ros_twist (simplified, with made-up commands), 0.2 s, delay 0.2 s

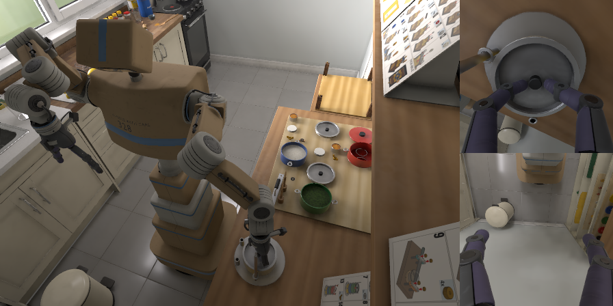R 346 -29 391, 0 0 -100, 0 100 0, 126, tips 0 -74 146, 0 74 147. L 319 526 57, 0 0 -100, 81 59 0, 21, tips 0 19 145, 0 -20 145. Base. Camera 656 600 957, -62 -27 -74, -32 94 -7

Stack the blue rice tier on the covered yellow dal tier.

right_twist: {linear: {x: 0.000, y: 0.000, z: 0.000}, angular: {x: 0.00, y: 0.00, z: 0.00}}
right_gripper: {position: 0.126}
right_thumb: {thumb_x: 0.000, thumb_y: 0.000, thumb_z: 0.000}
right_index: {index_x: 0.000, index_y: 0.000, index_z: 0.000}
left_twist: {linear: {x: 0.002, y: -0.002, z: 0.199}, angular: {x: 0.00, y: 0.00, z: 0.00}}
left_gripper: {position: 0.027}
left_thumb: {thumb_x: 0.000, thumb_y: 0.013, thumb_z: 0.003}
left_index: {index_x: 0.000, index_y: -0.005, index_z: 0.005}
cmd_vel: {linear: {x: 0.000, y: 0.000}, angular: {z: 0.00}}
